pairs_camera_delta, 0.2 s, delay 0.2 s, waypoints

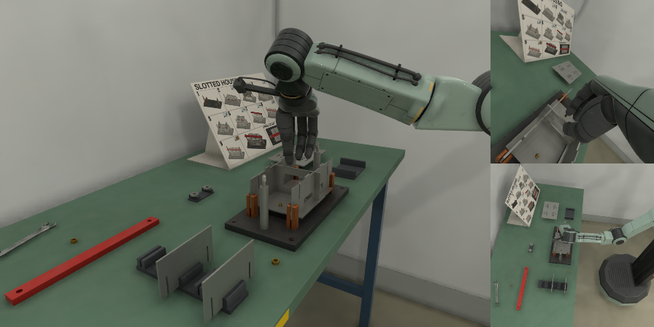R 105 -22 801, 3 92 39, 34 -37 86, 14, tips 19 39 149, 27 73 150, 5 73 150, -16 73 145. Base. Camera 390, -2 -94 -33

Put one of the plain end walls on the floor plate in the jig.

position x=-49 y=+2 z=-67 rotation rx=-0.7 ry=-18.7 rz=-7.0 grip=+4 thumb thumb_x=+0 thumb_y=-2 thumb_z=+0 index index_x=+0 index_y=+2 index_z=+0 middle middle_x=+0 middle_y=+1 middle_z=+0 ring ring_x=+0 ring_y=+1 ring_z=+0 | base forward=+0 left=+0 turn_left=-0.1
